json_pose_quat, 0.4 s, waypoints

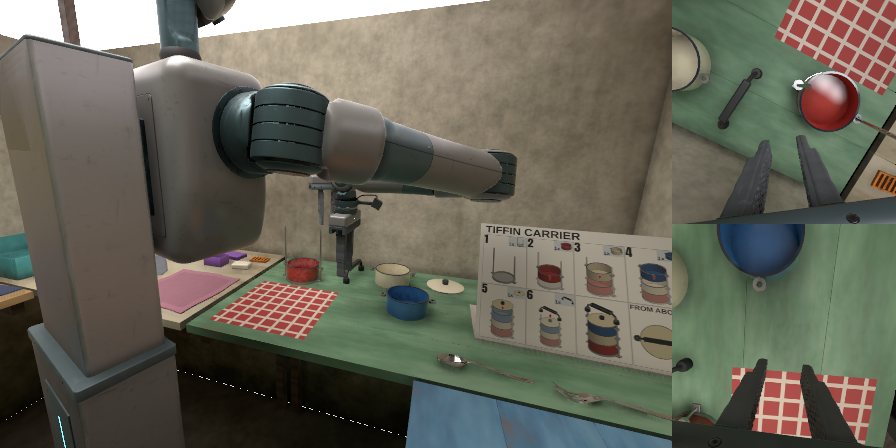R 430 -96 123, 1 1 -100, -97 -23 -1, 42. L 621 113 204, -1 0 -100, -79 61 1, 32. Base. Camera -256 -551 437, 80 57 -22, 58 -81 2
{"right": {"position": [0.430, -0.096, 0.123], "rotation": [0.005, -0.786, 0.619, 0.000], "gripper": 0.042}, "left": {"position": [0.621, 0.113, 0.204], "rotation": [0.002, 0.442, -0.897, -0.003], "gripper": 0.032}, "base": [0.000, 0.000, 0.000]}

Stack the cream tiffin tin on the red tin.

{"right": {"position": [0.420, -0.153, 0.128], "rotation": [0.001, -0.786, 0.619, 0.000]}, "left": {"position": [0.634, 0.010, 0.164], "rotation": [0.000, 0.594, -0.804, 0.000]}}
